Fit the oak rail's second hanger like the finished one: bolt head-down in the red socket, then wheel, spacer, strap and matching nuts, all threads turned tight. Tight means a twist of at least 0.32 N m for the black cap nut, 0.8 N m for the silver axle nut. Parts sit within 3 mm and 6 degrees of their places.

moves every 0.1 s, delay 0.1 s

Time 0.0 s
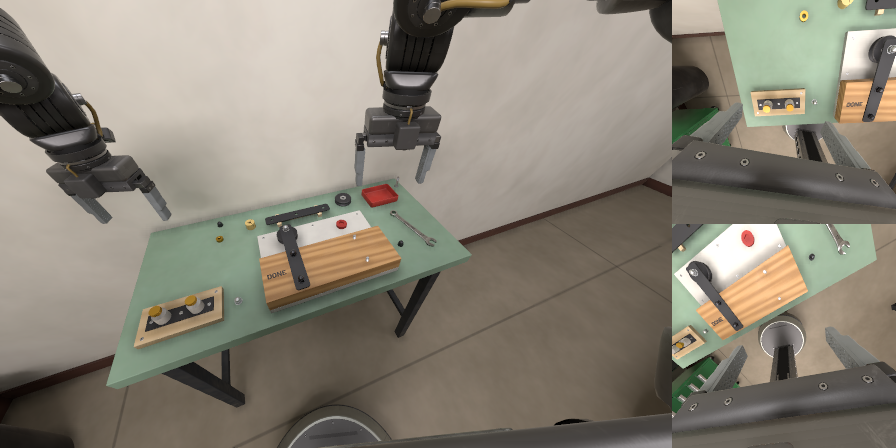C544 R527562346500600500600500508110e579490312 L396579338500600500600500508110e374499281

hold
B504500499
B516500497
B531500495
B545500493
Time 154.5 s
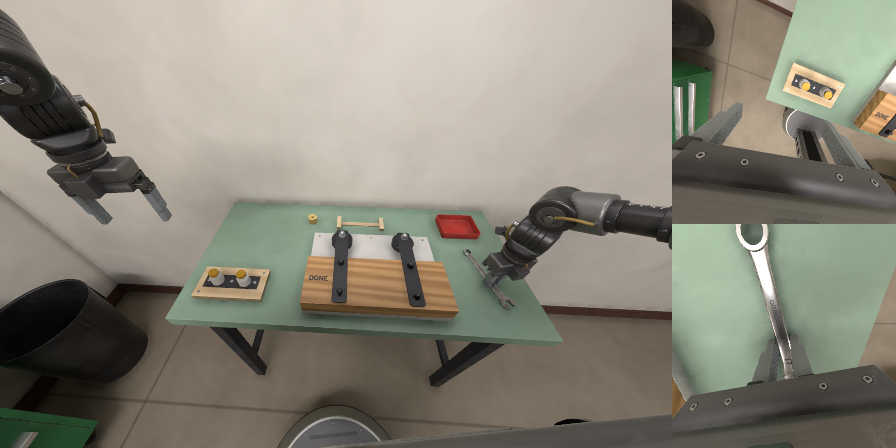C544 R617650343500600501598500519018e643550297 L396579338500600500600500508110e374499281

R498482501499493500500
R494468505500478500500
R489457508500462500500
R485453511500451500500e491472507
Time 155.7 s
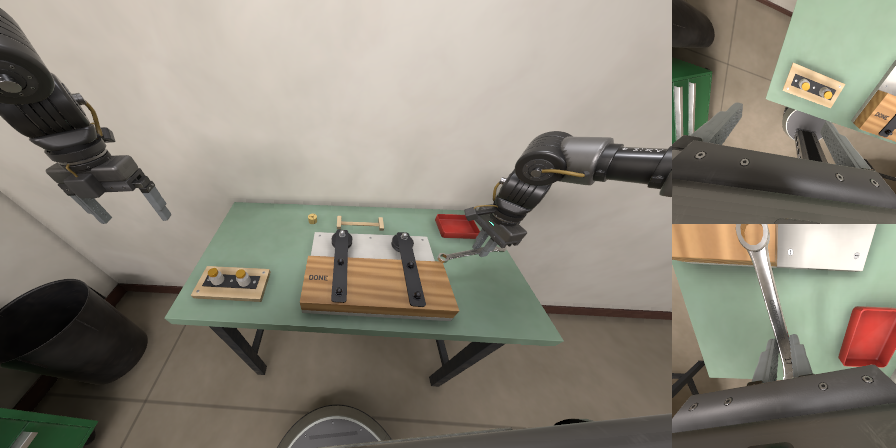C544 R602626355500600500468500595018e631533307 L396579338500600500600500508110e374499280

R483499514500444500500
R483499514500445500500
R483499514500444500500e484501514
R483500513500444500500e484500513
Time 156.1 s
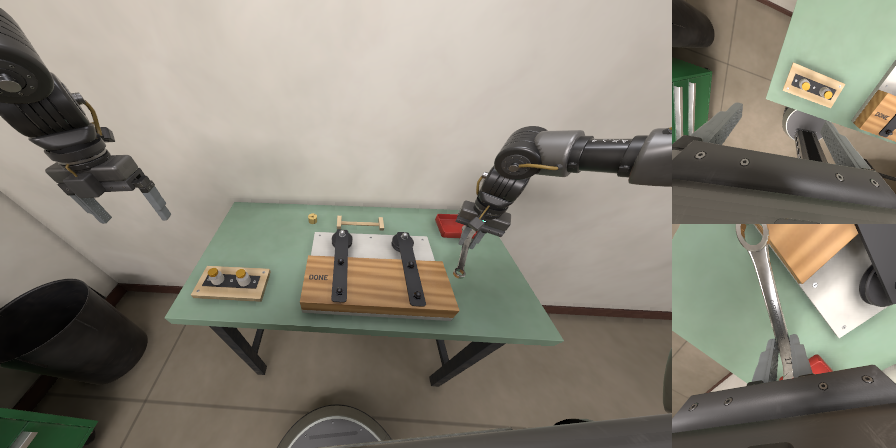C544 R596625360500600500414500551018e624531313 L396579338500600500600500508110e374499280

R483500514501445500500e483500513
R482499514501445500500e484502512
R482499513500445500500e482499512
R483499513500444500500e482501512
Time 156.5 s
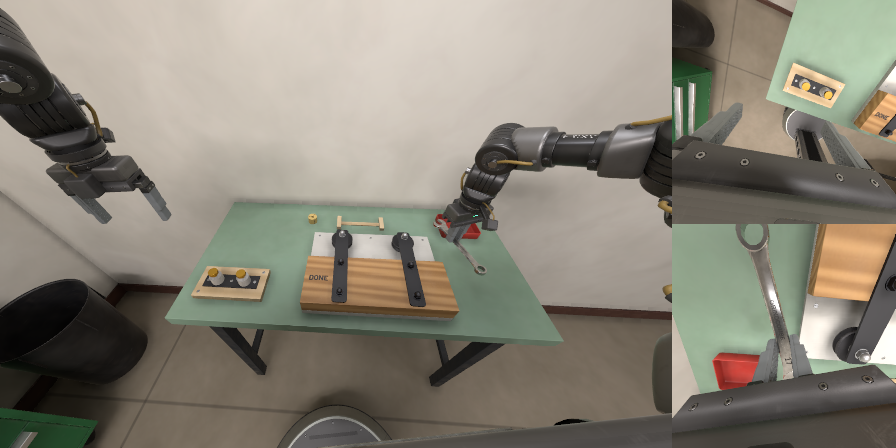C544 R588626367500600501407500464018e618532319 L396579338500600500600500508110e374499280

R483499514500445500500
R485500512500448500500
R488499510500455500500e486501508
R493499506500471500500e493504505
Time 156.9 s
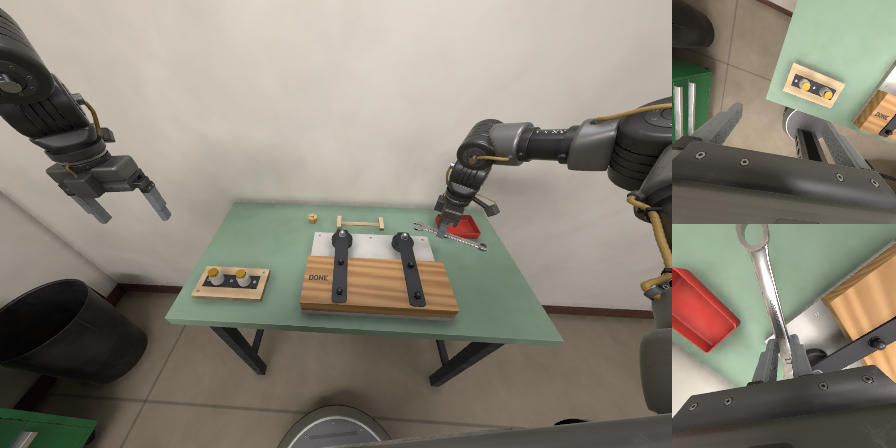C544 R581626372500600500460500408018e609531323 L396579338500600500600500508110e374499280

R497501502500486500500
R499507500
R500514499
R500514500
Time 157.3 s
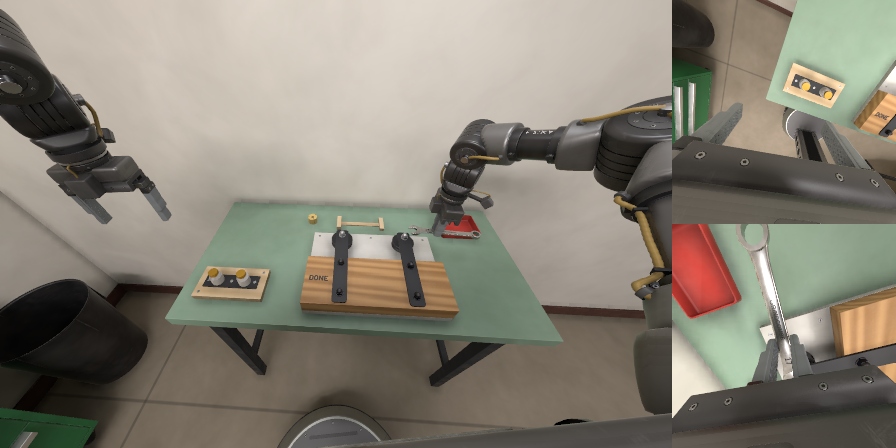C544 R578627374500600500487500401018e607533325 L396579338500600500600500508110e374499280

R500510500
R500505500
hold
hold
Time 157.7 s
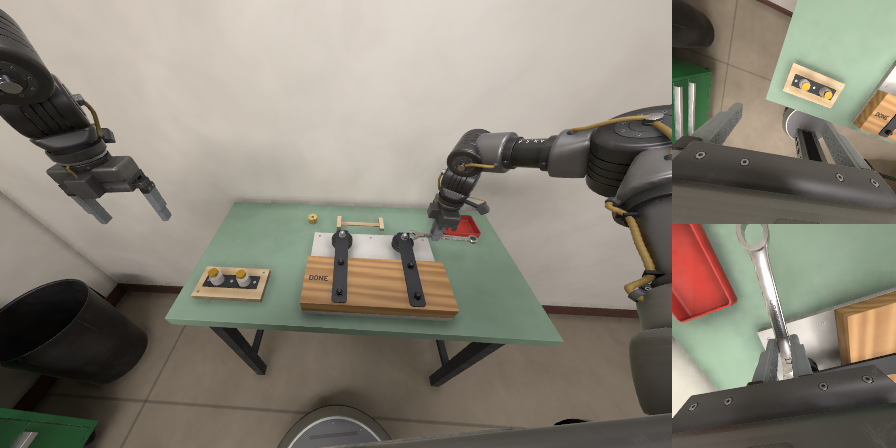C544 R579632374500600500487500401018e607536325 L396579338500600500600500508110e374499280

hold
R499499501500498500500
R498499502500496500500
R497499501
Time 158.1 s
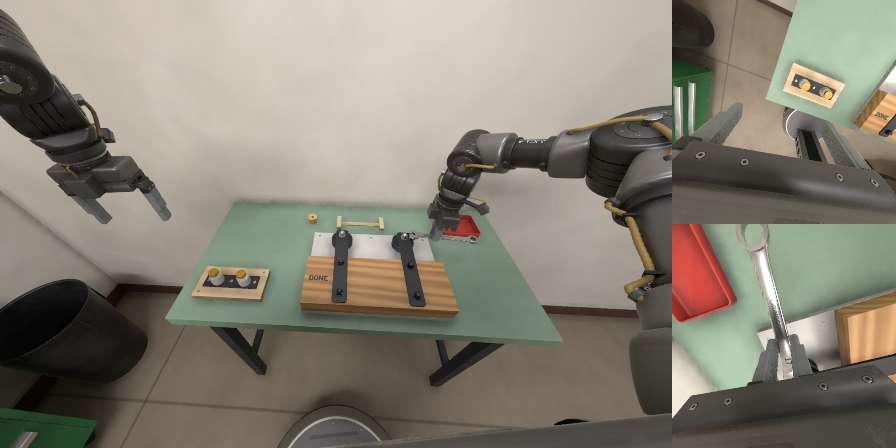C544 R579632374500600500487500401018e607536326 L396579338500600500600500508110e374499280

R496499500500498499500
R494499499
R493499499
R494499499
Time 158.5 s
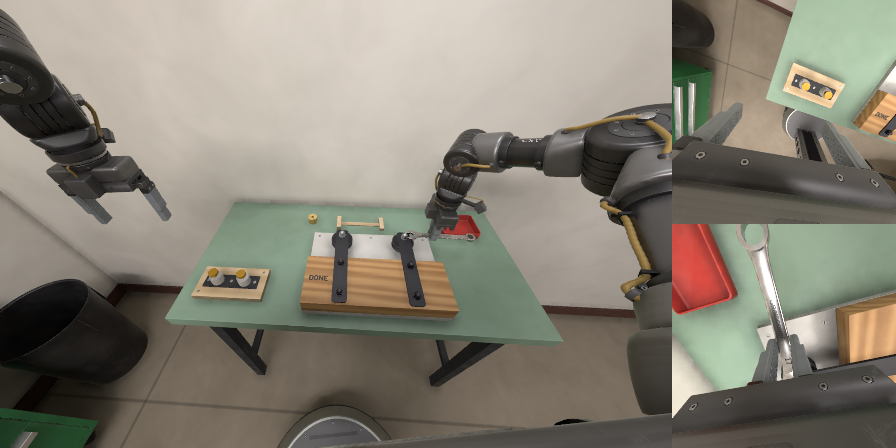C544 R577632375500600500491500400018e605536326 L396579338500600500600500508110e374499280

R496499499
R498500499
hold
hold
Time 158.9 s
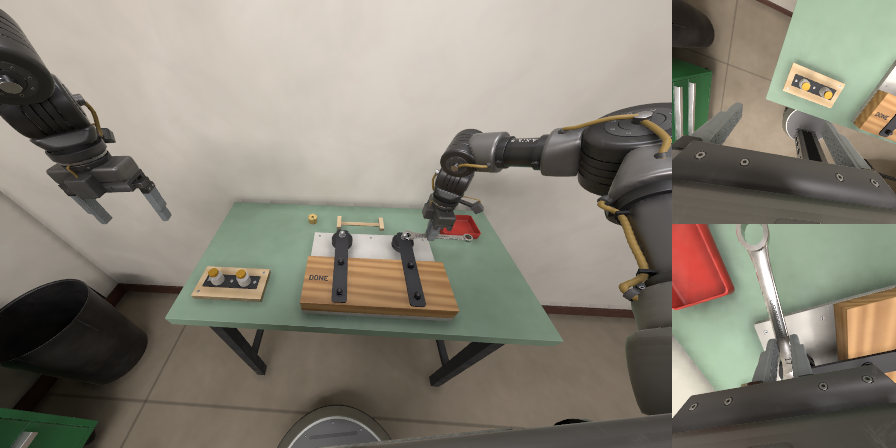C544 R575632374500600500491500400018e605536327 L396579338500600500600500508110e374499280

hold
R498499499
R496499499
R495499499
R495499499
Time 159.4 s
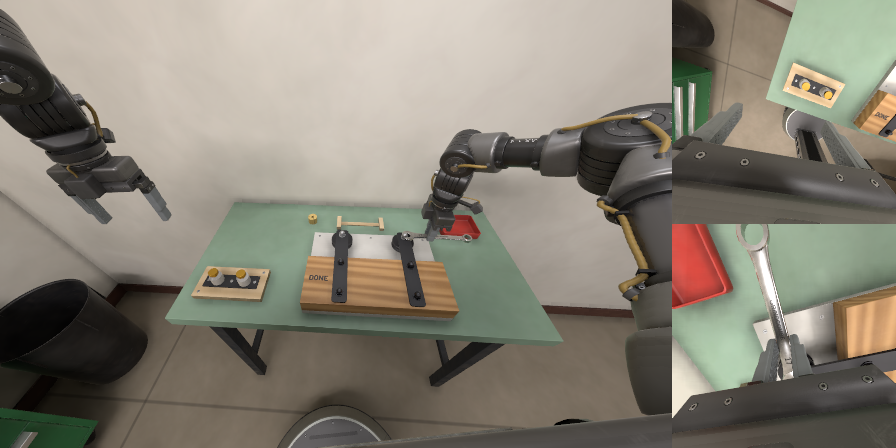C544 R574632374500600500491500400018e604536327 L396579338500600500600500508110e374499280

R497499499500501500500
R499499498500503500500
R500500495500507500500
R499500493500511500500
